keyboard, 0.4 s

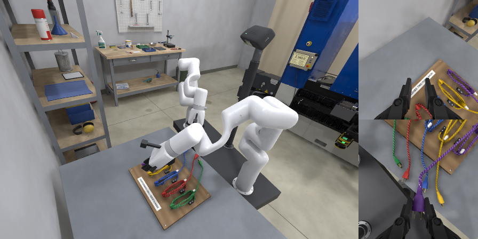R 154 704 903, -10 92 -37, -97 -1 23, 23. L -92 614 525, -66 75 7, 10 0 99, 26. Camera 858, 4 56 82, 100 -8 0

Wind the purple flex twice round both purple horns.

R> a19 f67 w42 i7 q1 l1 x23 L> r1 s2
